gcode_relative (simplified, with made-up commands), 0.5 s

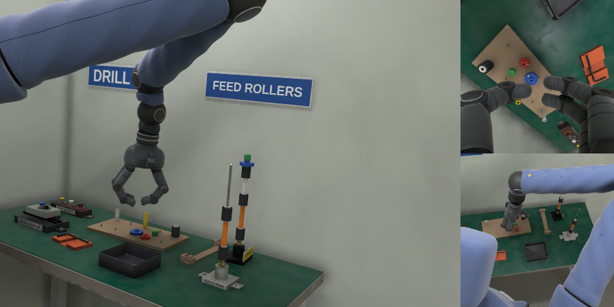R 547 144 111, -5 13 -99, -99 11 7, 15, tips 0 -20 159, 15 18 160, -15 18 161. Camera 221 -1060 441, 44 89 -13, 90 -43 9

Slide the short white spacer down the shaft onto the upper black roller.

G91 G1 X-9.7 Y114.4 Z-19.8 A-5.2 B-1.3 C-5.5 S14.9
